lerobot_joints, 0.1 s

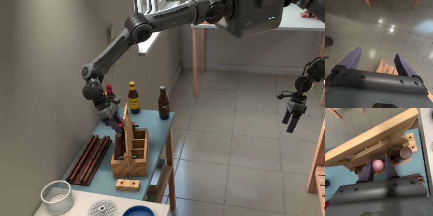R joints -11 92 -99 52 61 49 -98, 84 -743 190, 31 36 -88, 76 -65 0, 34. L joints 60 22 -97 98 -53 -25 -152, 378 -33 122, 6 -35 -94, -81 53 -25, 94. Torso joints 580. Camera 1255 -1038 1074, -76 33 -56, 43 90 -6
{"right_j1.pos": -10.9, "right_j2.pos": 92.4, "right_j3.pos": -98.6, "right_j4.pos": 52.0, "right_j5.pos": 61.4, "right_j6.pos": 48.5, "right_j7.pos": -98.2, "right_grip.pos": 36, "left_j1.pos": 60.2, "left_j2.pos": 21.8, "left_j3.pos": -96.6, "left_j4.pos": 97.6, "left_j5.pos": -52.6, "left_j6.pos": -25.2, "left_j7.pos": -151.8, "left_grip.pos": 100, "t1.pos": 579.9}

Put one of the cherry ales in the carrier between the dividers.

{"right_j1.pos": -11.0, "right_j2.pos": 92.5, "right_j3.pos": -98.7, "right_j4.pos": 52.1, "right_j5.pos": 61.4, "right_j6.pos": 48.4, "right_j7.pos": -98.2, "right_grip.pos": 48, "left_j1.pos": 60.3, "left_j2.pos": 21.8, "left_j3.pos": -96.6, "left_j4.pos": 97.6, "left_j5.pos": -52.7, "left_j6.pos": -25.2, "left_j7.pos": -151.8, "left_grip.pos": 100, "t1.pos": 579.8}
